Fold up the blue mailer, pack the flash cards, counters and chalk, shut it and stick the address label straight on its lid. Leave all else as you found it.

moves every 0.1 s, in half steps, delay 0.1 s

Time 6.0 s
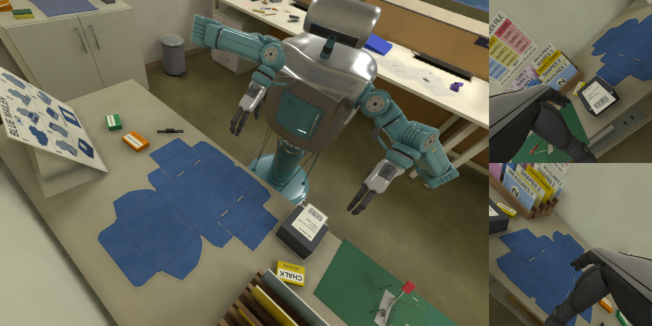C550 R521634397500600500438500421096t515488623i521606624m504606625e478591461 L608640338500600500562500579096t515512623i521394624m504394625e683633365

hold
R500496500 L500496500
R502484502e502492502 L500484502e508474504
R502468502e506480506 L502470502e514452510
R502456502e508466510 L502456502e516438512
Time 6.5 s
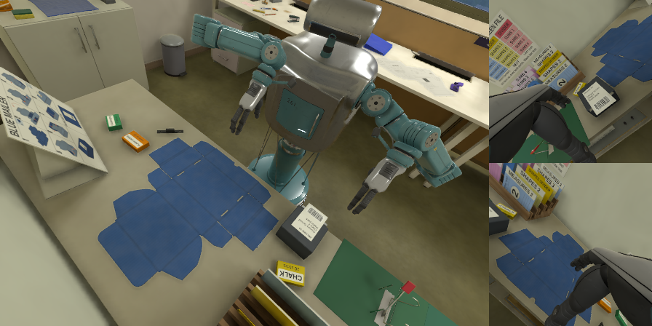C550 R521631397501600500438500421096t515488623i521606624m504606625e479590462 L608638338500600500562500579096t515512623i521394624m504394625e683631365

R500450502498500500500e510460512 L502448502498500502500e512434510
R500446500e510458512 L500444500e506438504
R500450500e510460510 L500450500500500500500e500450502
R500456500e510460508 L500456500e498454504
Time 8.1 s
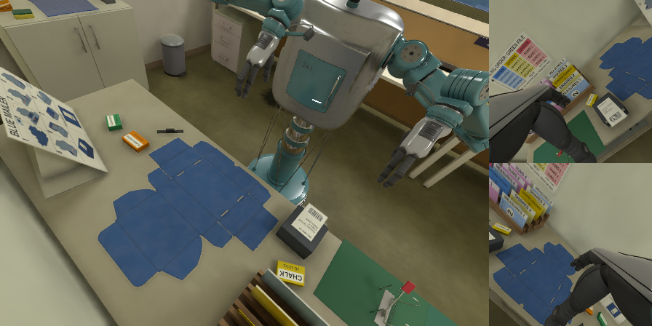C550 R521597397501600500438501421096t515488623i521606624m504606625e485558469 L608603338500600499562501579096t515512623i521394624m504394625e685592369

hold
hold
hold
hold
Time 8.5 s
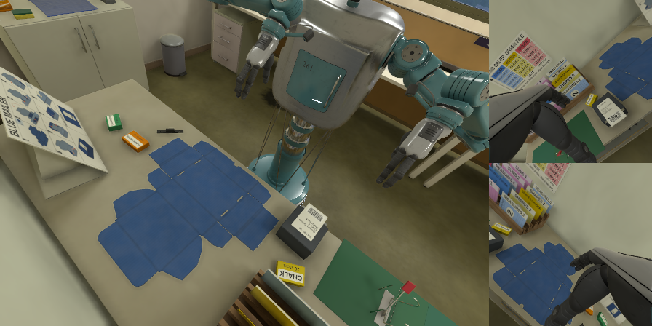C550 R521597397500600500438501421096t515488623i521606624m504606625e485558469 L608604338500600500562500579096t515512623i521394624m504394625e685592369

Li499500500m500510500
Li497500500m500534493
Li495500500m501555471
Li495500500m502551457
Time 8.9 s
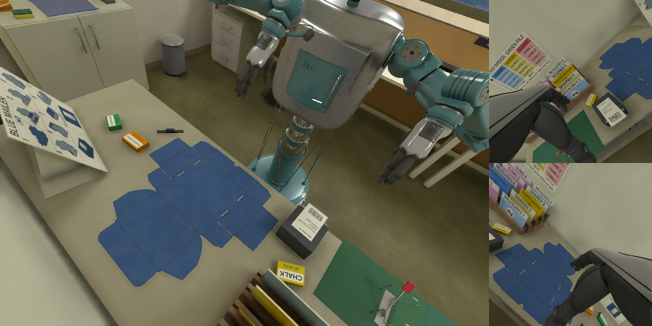C550 R521597397500600500438501421096t515488623i521606624m504606625e486558469 L608604338500600500562500579092t515512623i519394624m504416623e685592369

Lm502529460
hold
Lm500503491
Lm500501494
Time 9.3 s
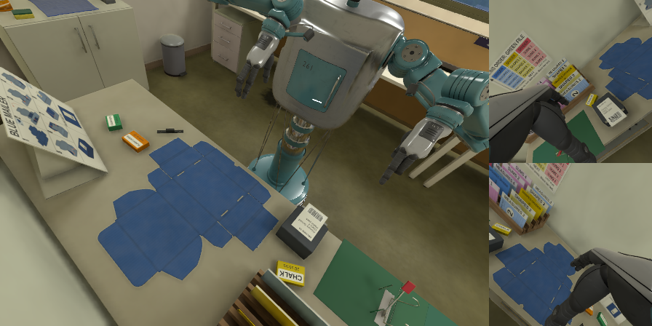C550 R521597397500600500438501421096t515488623i521606624m504606625e486558469 L608604338500600500562500579072t515512623i515395624m506456579e685592369

hold
Ri499500500m500495500
Ri497500500m500471496
Ri495500500m501446477
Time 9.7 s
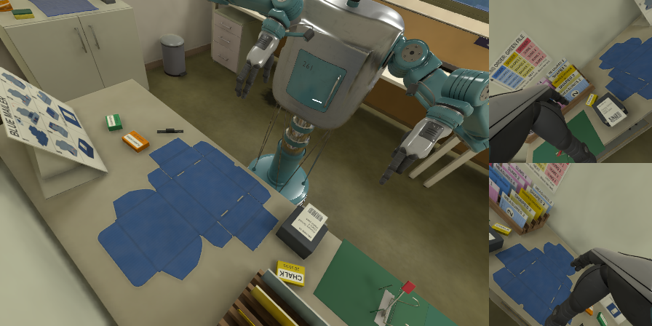C550 R521597397500600500438501421096t515488623i521606624m504604625e486558469 L608603338500600500562500579072t515512623i515395624m506457574e685592369

Ri495500500m502446460
Rm502466454
Rm501488469
hold
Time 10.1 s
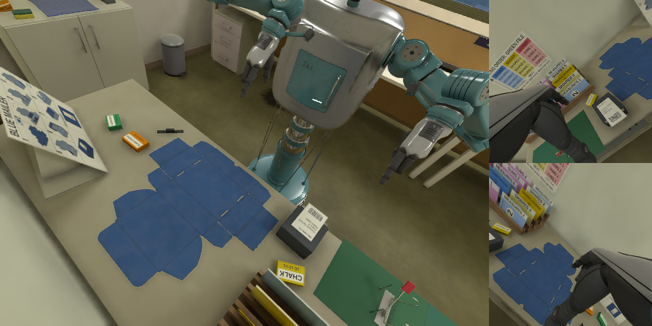C550 R521597397500600500438501421072t515488623i516605624m506545582e486558469 L608603338500600500562500579072t515512623i515395624m506457574e685592369

hold
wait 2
R504504502500502496500
R510508502502504490500
R516514504504506482500
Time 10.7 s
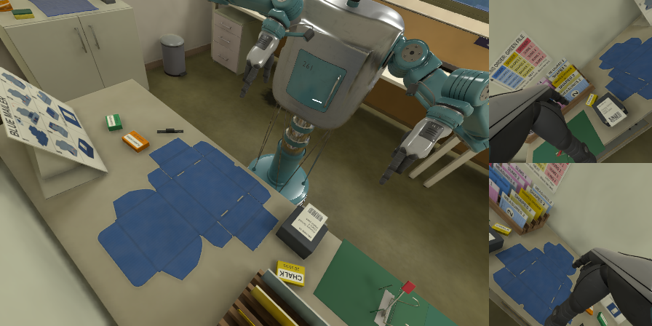C550 R521597397501600500438501422072t515488623i515605624m506544575e485559469 L608603338500600500562500579072t515512623i515395624m506457574e685592369

R524518504506508476500e496508502
R532520505507510468500e500508498
R540522509509514462500e498510500
R548522511511518456500e496518500
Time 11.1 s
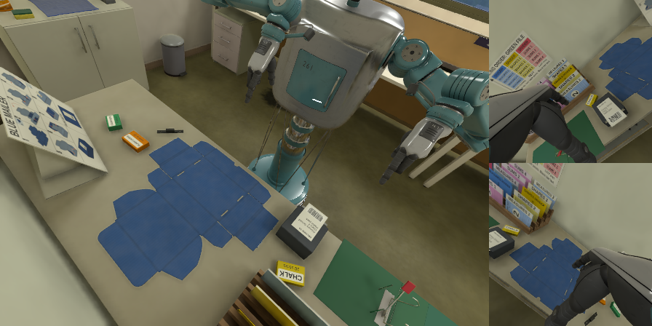C550 R527601398518598504435515426072t515488623i515605624m506544575e485560469 L608603338500600500562500579072t515512623i515395624m506457574e685592369

R554520511515522450500e498524496
R560516511519528444500e498526496
R564510513523532438500e496526500
R568500513529536433500e498526498
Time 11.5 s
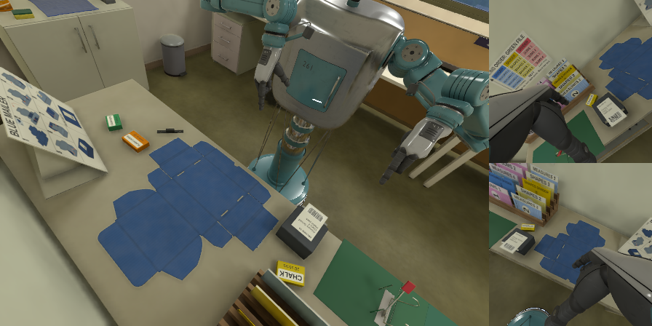C550 R540604401553585507435546440072t515488623i515605624m506544575e485565468 L608603338500600500562500579072t515512623i515395624m506457574e685592369

R570490511535540429500e498532498
R568478507540544425500e498532500
R564466503546548423500e496534504
R556454495554550421500e498536502
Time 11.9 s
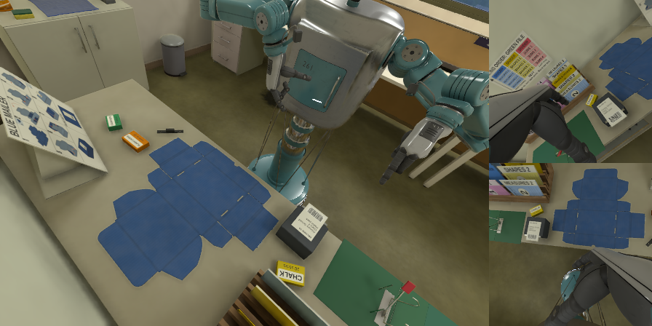C550 R556601402589546502456586473072t515488623i515605624m506544575e484571468 L608603338500600500562500579072t515512623i515395624m506457574e685592369

R546444487564550417500e498540504
R532436477574550414500e498542506
R513432468582548414500e500544504
R495430460588546412500e500546508
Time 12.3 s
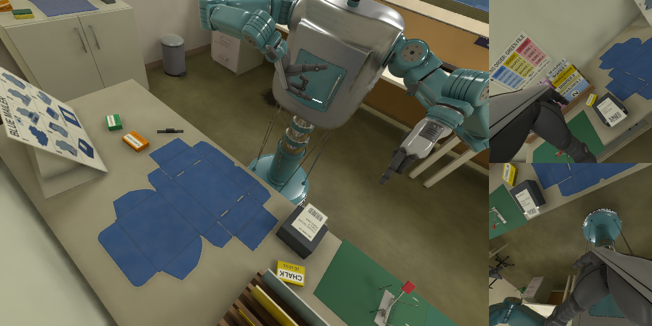C550 R566587399596493474513596523072t515488623i515605624m506544575e484579468 L608603338500600500562500579072t515512623i515395624m506457574e685592369

R477428448590542408500e500546512
R457424439590540402500e500544514
R433420431582542398500e498544520
R413422434566546405500e495540530
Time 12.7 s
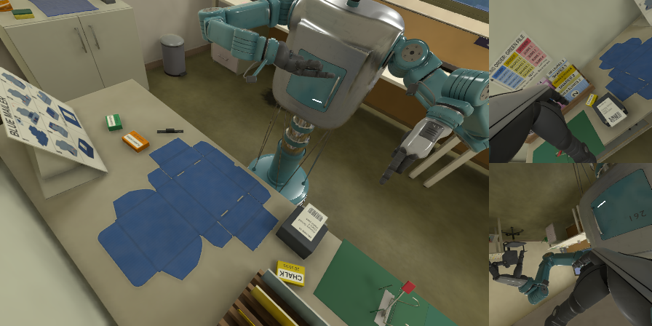C550 R560571386566468432575536556072t515488623i515605624m506544575e484588470 L608603338500600500562500579072t515512623i515395624m506457574e685592369

R401436446552548419500
R397456458547548431500
R397478470547546437500
R402500480549542441500
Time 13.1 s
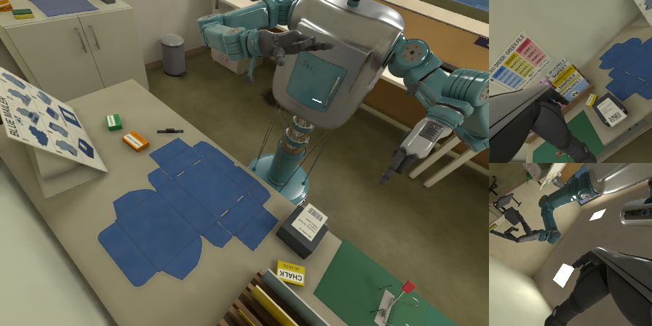C550 R538558373519477405589464526072t515488623i515605624m506544575e483595477 L608603338500600500562500579072t515512623i515395624m506457574e685592369

R408520492551538447500
R416538502553532449500e495518534
R428554511553528453500
R442564521555526457500e499518530
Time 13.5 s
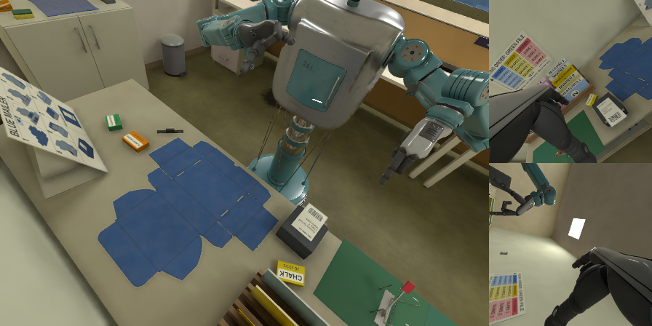C550 R517563371489513401568429483072t515488623i515605624m506544575e481598484 L608603338500600500562500579072t515512623i515395624m506457574e685592369

R453568531555524461500e499514528
R465572541555520463500e499512526
R477574548555516467500e499510526
R485572556553514471500e498506524
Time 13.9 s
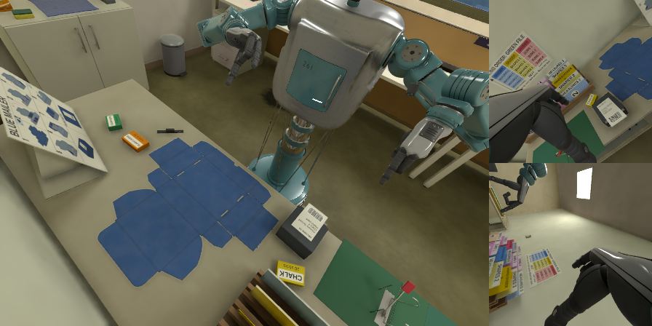C550 R507579378484554418540427444072t515488623i515605624m506544575e481602491 L608603338500600500562500579072t515512623i515395624m506457574e685592369

R493568562552512475500e498506524
R497566566550510479500e498506522
R501558566546508483500e498504520
R503552568542506485500e498502518
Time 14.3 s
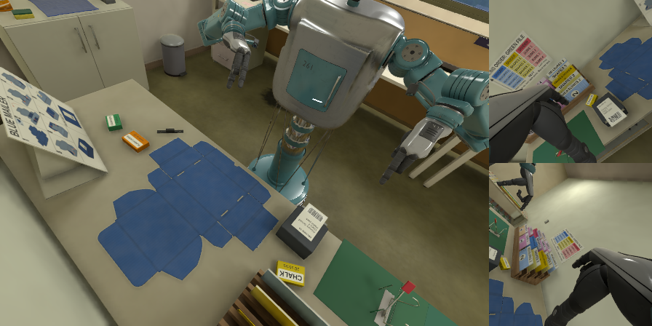C550 R506595392491583445521447418072t515488623i515605624m506544575e480603496 L608603338500600500562500579072t515512623i515395624m506457574e685592369

R505544566540504489500e498502516
R507538562536504491500e500502514
R505530558532502493500e500500512
R505526552528502493500e498500510
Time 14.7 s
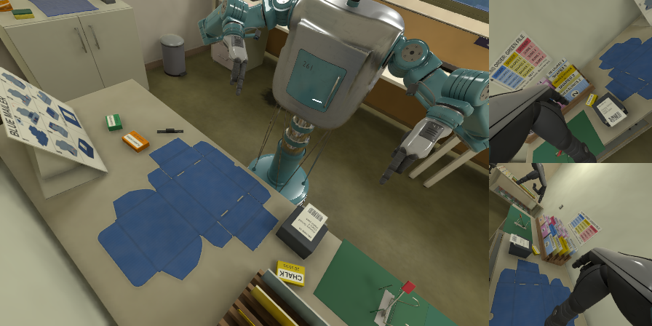C550 R507605407497595470514471405072t515488623i515605624m506544575e480604500 L608603338500600500562500579072t515512623i515395624m506457574e685592369

R505520544524502496500e498500508
R503514534518502498500e500500506
R503510526514500500500e500500504
R502508518510500500500e500500502
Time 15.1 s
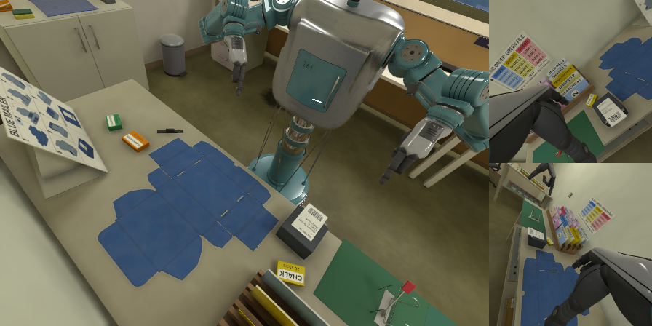C550 R508609417501599487512487402072t515488623i515605624m506544575e480604502 L608603337500600500562500579072t515512623i515395624m506457574e685592369

R500504508e498498502
hold
hold
hold
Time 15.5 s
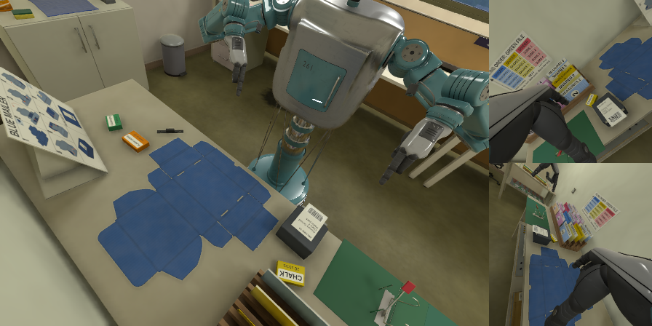C550 R509611420501600491512491401072t515488623i515605624m506544575e480604503 L608604338500600500562500579072t515512623i515395624m506457574e685592369

R500500500 B502500500
B509498499
B521495497
B534492495
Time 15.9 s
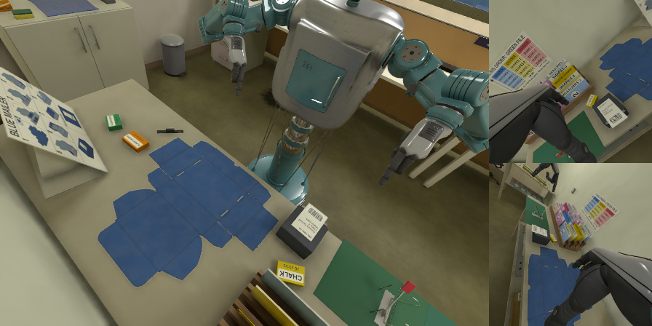C550 R507610419500600491512491401072t515488623i515605624m506544575e479604502 L606603336499600500562500578072t515512623i515395624m506457574e684592368

L494502496500500498500 B546490494
B554488493
B559487493
B561486492
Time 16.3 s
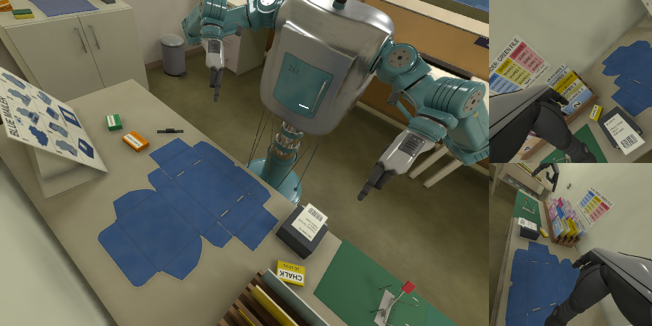C550 R489611407500600491510491401072t515488623i515605624m506544575e465604492 L587603323500600500563500577072t515512623i515395624m506457574e667592355

B559487492
B553488493
B545490494
B535492495
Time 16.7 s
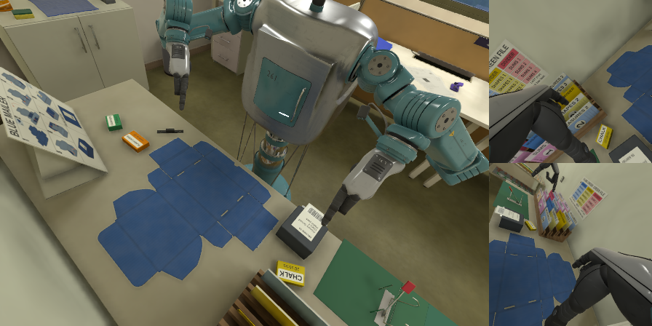C550 R467611393500600491508491401072t515488623i515605624m506544575e445604479 L563604307500600500565500576072t515512623i515395624m506457574e644592337

B523495497
B510498499
R504498504500500500500
hold
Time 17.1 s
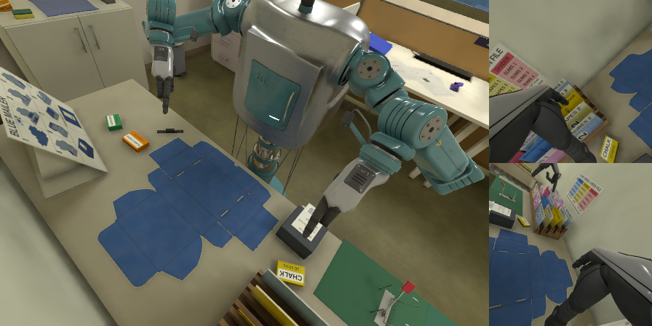C550 R460611389500600491507491401072t515488623i515605624m506544575e436604473 L555604302500600500566500575072t515512623i515395624m506457574e634592329

hold
hold
hold
hold
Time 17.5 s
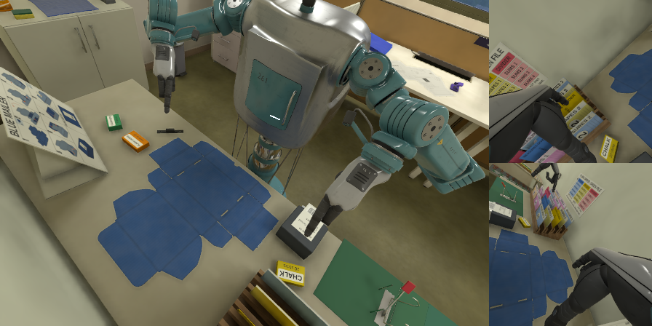C550 R460611389501600491507491401072t515488623i515605624m506544575e436604474 L556603302500600500566500575072t515512623i515395624m506457574e634592330

hold
hold
hold
hold
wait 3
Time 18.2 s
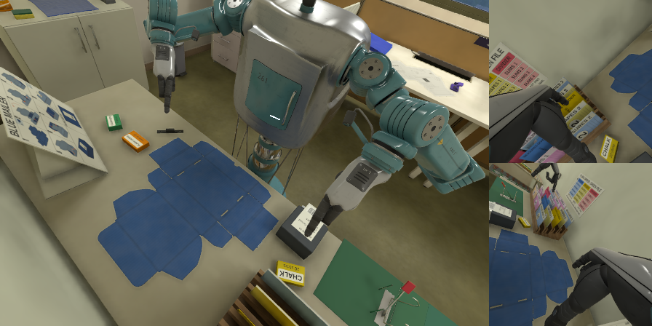C550 R460611389500600491507491401072t515488623i515605624m506544575e436604474 L556603302500600500566500575072t515512623i515395624m506457574e634592330

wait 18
B499499501
B499497502
hold
hold
hold
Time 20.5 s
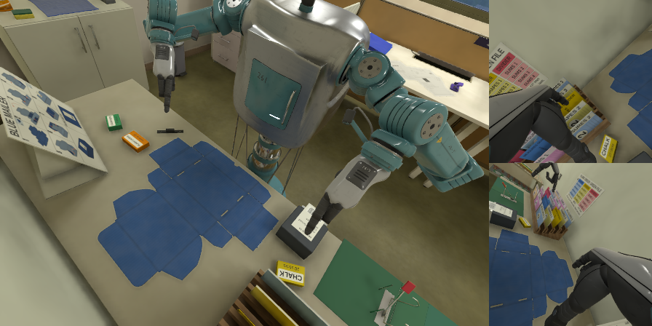C550 R460611390501600491507491401072t515488623i515605624m506544575e436604474 L556603303500600500565500576072t515512623i515395624m506457574e634592331

hold
hold
hold
hold
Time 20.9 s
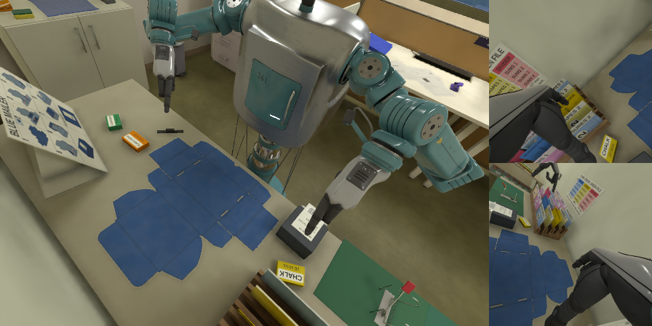C550 R460611390501600491507491401072t515488623i515605624m506544575e436604474 L556603303500600500566500576072t515512623i515395624m506457574e634592331

hold
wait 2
R486524484500498502500t500501501i500494502 L474526497498510500500t500498501i500506502
R471550467498498504500t500507502i500487502 L448554491496520500500t500493502i500513502
R459568455498496504500t500512501i500484498 L430574489494526502500t500488501i500516498
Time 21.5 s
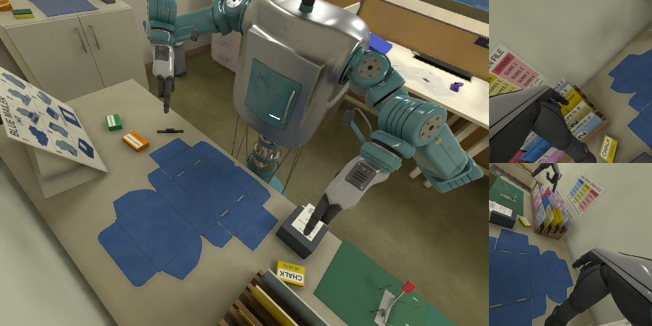C550 R459612389500600491508491401071t515488623i515605624m506544575e436605474 L554605303500600499567501574071t515512623i515395624m506457574e633593330

R457572451498496506500t500513501i500488496 L424580488492528502500t500488501i500512496
R457574451498496506500t500510500i500491490 L422582490492528502500t500490500i500509490
R457576451496496506500i500490484 L420582490492528502500i500510484
R455576451496496506500t500502497i500492488 L420582488492530502500i500508488
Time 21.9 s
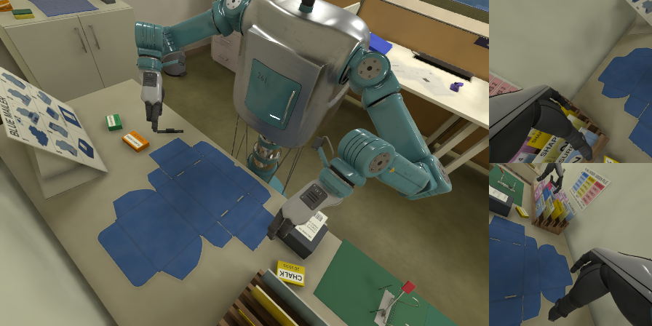C550 R450627379497600491511491401048t515502626i515586621m506544575e439611471 L539621300499600495580504559050t515500626i515413621m506457574e624604330

R455576451498496506500t500505494 L420582488494530502500t500500497
R455576449498496506500t501510486i501498497 L422582488494530502500t500496494i500502498
R455576449496496506500t500511484 L422582488492528502500t500490487
R455576449496496506500t501509494i501497498m500500499 L422582488492528502500t500488483
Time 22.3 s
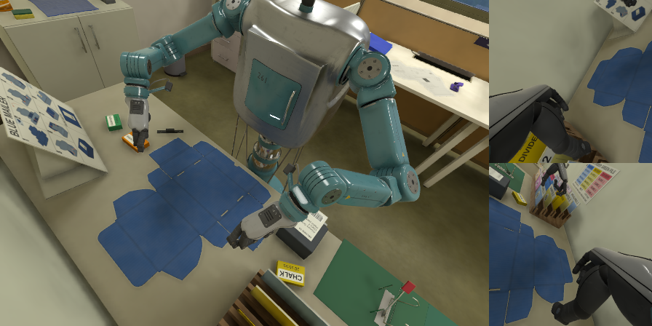C550 R441643368494599489515490402037t516509620i516578609m506544575e442616466 L522639297496600491591507540041t515495623i516422609m506457574e612613331

R455574449496498508500t500509502i501491497m500500497 L420582488492530504500t501488495i501505498m500500499
R457574449496498508500t500500498i500501500m501500500 L420582488492530504500t500505503i500500499m500499500
R457576449498496506500t499502497i500498500m500500499 L422580488492530502500t500501499
R457574451498496506500t500497494i499506502m500500501 L422580488492530502500t499498497i500503499
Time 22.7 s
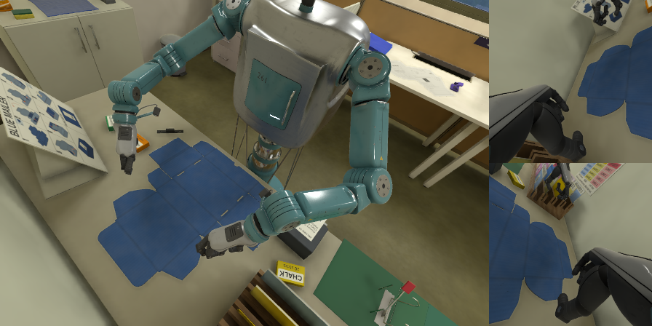C550 R431660358489599487517489402024t516519613i517572606m506544573e446619456 L505656295493599487598510520027t516483614i516425607m506457574e597619332

R459572453496496506500m500500501 L424580486492528502500t500485493i501511497m500500497
R467568461 L434576487494524502500t500499495i500499500m500501500
R475560470498498504500t500499499i500501500 L444570491494520502500
R486552480 L462566495496512502500i499492502m500500502
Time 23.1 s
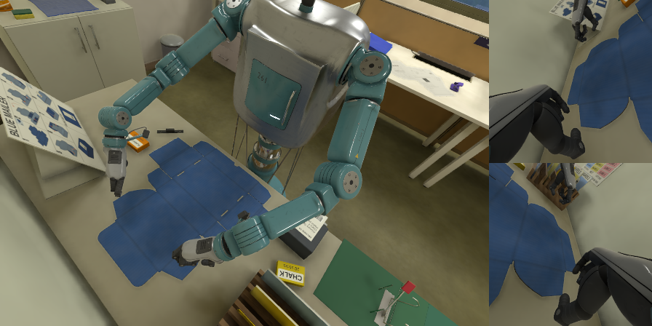C550 R423675348487598485521488403029t516517608i516577608m506544574e452618441 L489673292489598485599511499019t516477609i517431605m506456572e577619336

R494548490 L480560498
R498540496 L494548500
R500528498 L500534500
R502516500 L502520500
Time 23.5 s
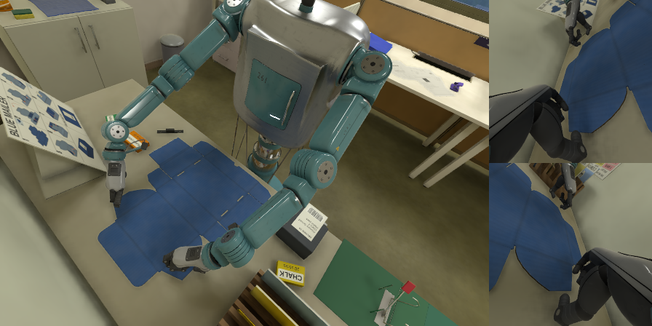C550 R421686346486598485521488403029t516516607i516577607m506544574e458615429 L484685292487598484599512493029t516483607i516423607m506456574e561615341

R500506500
hold
L500500500500502500500
hold
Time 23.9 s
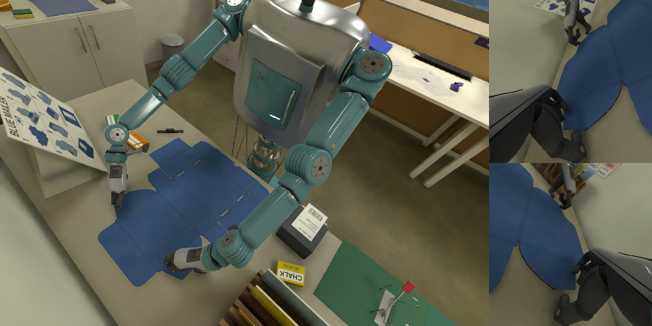C550 R421688346486598485521488403029t516516607i516577607m506544574e460613426 L484688292487598483599512494029t516484607i516423607m506456574e558614342

L498500500500500500500
L500500500
hold
hold
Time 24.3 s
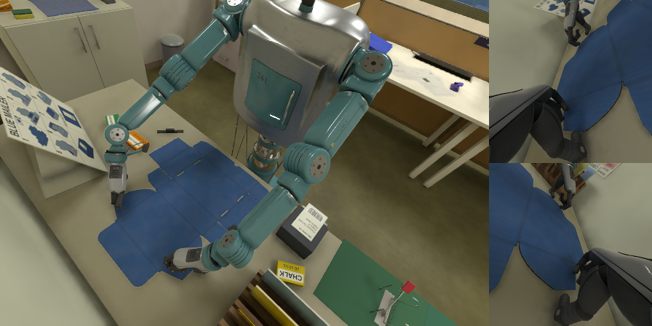C550 R421688346486598485521488403029t516516607i516577607m506544574e460613426 L484688292487598484599512493029t516484607i516423607m506456574e557613342

hold
R500504500 L500504500
R502508500 L502508502
R504506500
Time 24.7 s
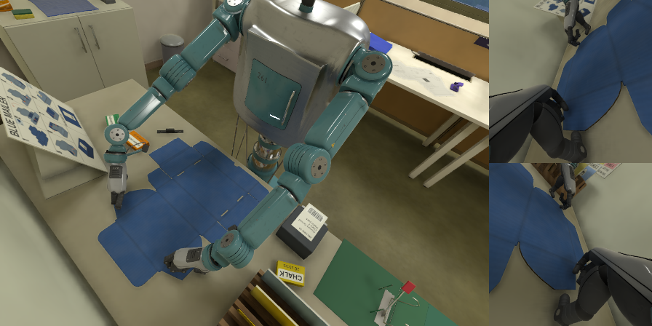C550 R421688346486598485521488403029t516516607i516577607m506544574e460612425 L484688292487598483599512493029t516484607i516423607m506456574e557612342

hold
L500506502
hold
Lt501501500
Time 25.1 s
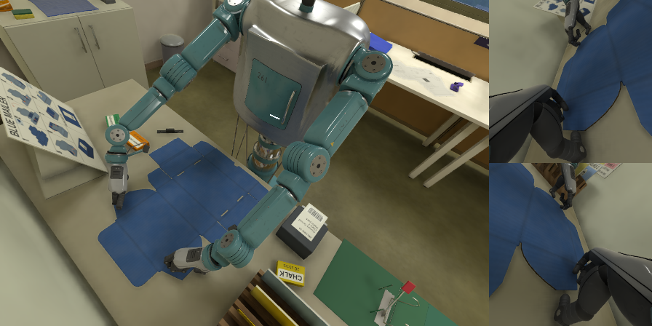C550 R422688346486598485521488403029t516516607i516577607m506544574e460612425 L484688292487598483599512493029t515483607i516423607m506456574e556612342

R498502500500500502500 L500506500498500500500
R498504496500502510500 L496508500490500500500
R506504492498502520500 L492508506480500498500t501501500
R516504490498500518500 L488508514484500498500
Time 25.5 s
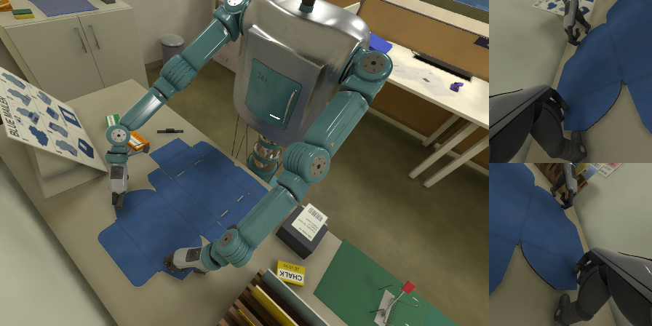C550 R421689346483597485521489403029t516516607i516577607m506544574e460614427 L483688291488597480599511493029t516483607i516423607m506456574e558614342

R518504488502500508500 L486508518492500498500
R510504490t502500499 L488508514498500496500
R510504490502500502500t503501499 L490508512500500498500t503499500
R510500490504500504500 L490504510498500496500t505499500
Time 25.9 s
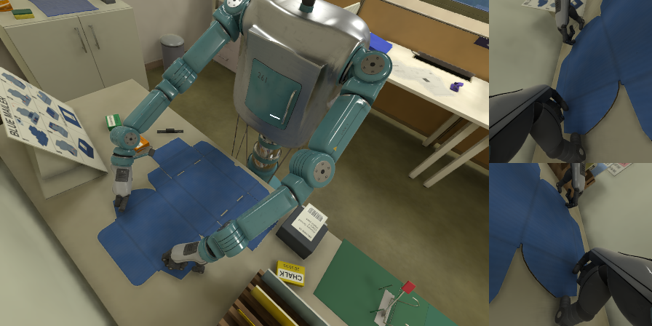C550 R423689344474596487522492403030t514515607i516577607m506544574e460618431 L482688293491596472599507492031t513485607i516423607m506456574e562618343

R510496490506500508500t504502499 L490502510494500492500
R510492490508500512500t505502498 L488498510490500488500t506498499
R512490490512502516500t505503498 L488496512488498486500t506497498
R512490488514502516500 L488492512486498484500t505497499
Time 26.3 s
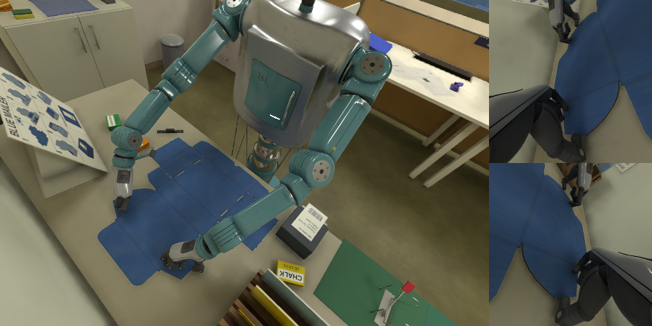C550 R423688344468594492522499403031t514515608i516577607m506544574e459618432 L482688293496595468600501492031t514486609i516424606m506456574e562618342

R514490488514500516500t505504497 L488492512486500482500t503497500i500501501
R514488488512500518500e502488484 L486490512486500482500t502494499i500504500m500500497
R514484486512500518500 L486488512484500484500t502492498i501505499e486490500
R514482486510500516500t502502499i500499500 L484484514484502486500m500500497e488490500
